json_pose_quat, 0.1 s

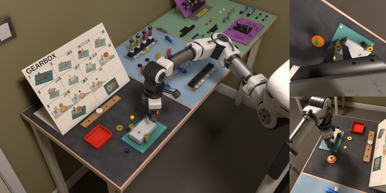R 583 282 61, 0 0 -100, -80 60 0, 25. Camera -7 815 952, 55 -45 -70, -64 -77 0
{"arm": {"position": [0.583, 0.282, 0.061], "rotation": [0.001, 0.448, -0.894, 0.000], "gripper": 0.025}}

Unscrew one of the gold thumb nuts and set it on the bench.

{"arm": {"rotation": [0.001, 0.219, -0.976, 0.000]}}
